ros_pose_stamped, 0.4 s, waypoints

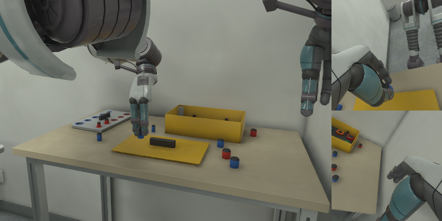R 444 -464 237, 0 0 -100, 100 0 0, 119, tips 21 -14 152, 30 130 154, 6 130 155. L 415 -12 93, 0 -1 -100, 78 62 -1, 11, tips 22 -43 153, 30 -74 154, 6 -73 155. Base. Camera -178 -529 351, 79 56 -25, 58 -81 2
right_pose: {position: {x: 0.4437, y: -0.4637, z: 0.2367}, orientation: {x: -0.707, y: -0.707, z: -0.001, w: 0.000}}
right_gripper: {position: 0.1190}
right_thumb: {thumb_x: 0.0213, thumb_y: -0.0136, thumb_z: 0.1519}
right_index: {index_x: 0.0299, index_y: 0.1296, index_z: 0.1536}
right_middle: {middle_x: 0.0057, middle_y: 0.1303, middle_z: 0.1545}
left_pose: {position: {x: 0.4149, y: -0.0123, z: 0.0928}, orientation: {x: 0.434, y: 0.901, z: -0.005, w: 0.004}}
left_gripper: {position: 0.0107}
left_thumb: {thumb_x: 0.0224, thumb_y: -0.0428, thumb_z: 0.1530}
left_index: {index_x: 0.0298, index_y: -0.0745, index_z: 0.1542}
left_middle: {middle_x: 0.0057, middle_y: -0.0732, middle_z: 0.1546}
base: {forward: 0.0000, left: 0.0000, turn_left: 0.000}

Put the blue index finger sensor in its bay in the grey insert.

right_pose: {position: {x: 0.4439, y: -0.4638, z: 0.2368}, orientation: {x: -0.707, y: -0.707, z: 0.000, w: 0.000}}
left_pose: {position: {x: 0.4448, y: 0.0871, z: 0.0997}, orientation: {x: 0.428, y: 0.904, z: -0.004, w: 0.000}}
left_gripper: {position: 0.0000}
left_thumb: {thumb_x: 0.0224, thumb_y: -0.0558, thumb_z: 0.1489}
left_index: {index_x: 0.0291, index_y: -0.0666, index_z: 0.1512}
left_middle: {middle_x: 0.0064, middle_y: -0.0663, middle_z: 0.1519}
base: {forward: -0.0001, left: 0.0000, turn_left: 0.000}
